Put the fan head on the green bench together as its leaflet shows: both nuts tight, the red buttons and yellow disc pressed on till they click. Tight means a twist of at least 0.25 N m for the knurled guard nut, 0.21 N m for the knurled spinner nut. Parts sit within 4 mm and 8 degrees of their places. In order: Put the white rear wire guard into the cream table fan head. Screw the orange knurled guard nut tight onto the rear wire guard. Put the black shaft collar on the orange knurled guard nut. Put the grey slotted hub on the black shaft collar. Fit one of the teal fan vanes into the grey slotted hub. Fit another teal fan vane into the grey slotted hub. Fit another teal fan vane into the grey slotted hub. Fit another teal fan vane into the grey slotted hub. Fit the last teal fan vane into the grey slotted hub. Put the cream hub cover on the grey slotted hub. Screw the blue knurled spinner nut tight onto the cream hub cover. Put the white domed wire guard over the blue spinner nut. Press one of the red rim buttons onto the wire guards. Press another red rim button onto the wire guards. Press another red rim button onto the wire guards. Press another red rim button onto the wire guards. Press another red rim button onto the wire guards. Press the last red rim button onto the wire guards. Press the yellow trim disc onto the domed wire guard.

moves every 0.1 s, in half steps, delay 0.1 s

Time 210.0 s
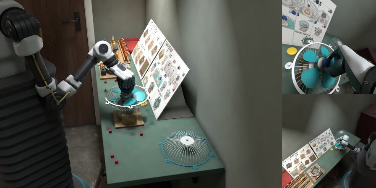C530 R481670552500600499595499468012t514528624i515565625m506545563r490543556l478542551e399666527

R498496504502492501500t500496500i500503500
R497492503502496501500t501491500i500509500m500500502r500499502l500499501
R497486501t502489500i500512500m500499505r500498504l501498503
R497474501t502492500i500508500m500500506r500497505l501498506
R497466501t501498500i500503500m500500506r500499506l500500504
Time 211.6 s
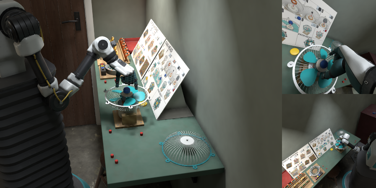C530 R481665553500600500596500474059t515497625i515598626m506544574r490541565l479539559e403666527

hold
hold
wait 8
R516486483496496498500t500504501i500492502
R539476465494492499500t500511501i500481497
R563488449493490501500t500514501
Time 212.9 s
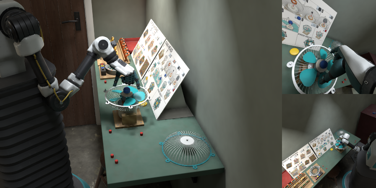C530 R483664551500600499597499475070t515489623i515604624m506544574r490540566l479539560e405665524

R577508442492490503500t500512498i500486489
R584524440492490503500t500511493i501488485
R585532445495488502500t501512486i502489488
R581538448497484503500t501511485i502490494
R578542451497482503500t501511488i501491498
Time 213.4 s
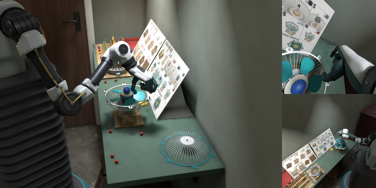C530 R504667536498600492599501485036t515509618i516576609m506544574r490540566l479539560e425654496

R579546449499482502500t501511494i501489500
R577546448502482501500t501510498i501495500
R575546443504482502500t501510499i501495500
R572546438504482500500i500498500
R569546431505482498500t500501500i500497499
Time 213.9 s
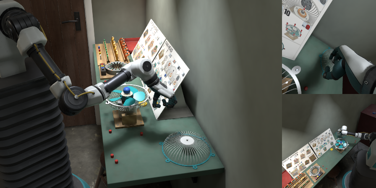C530 R526680522495599491600505501014t517525606i518565608m506544574r490540566l479539560e433643484

R564544427508484497500t500501499i501492497m500500498r500500498l500500498
R557540422509486495500t500501500i500499500m500500501r500500499l500499500
R552534420509488493500t500503499i500497499m500500499l500500499
R539530430509490493500t500502501i499504502m500500501r500500501l500500501
R524524443507490494500
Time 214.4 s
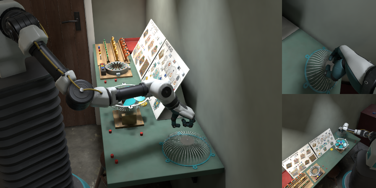C530 R544691502497600497599503515007t517530606i518561607m506543574r490540565l478539559e440636484

R508512471
R498502490i500501500
R493498501499500497500
hold
R491498501
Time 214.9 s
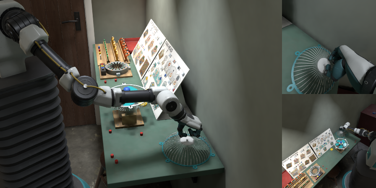C530 R548695495500600500598500520008t517531607i518563608m506543574r490540566l478539560e444633486

R490510498
R486522496
R486524498
R489518500
R493508501
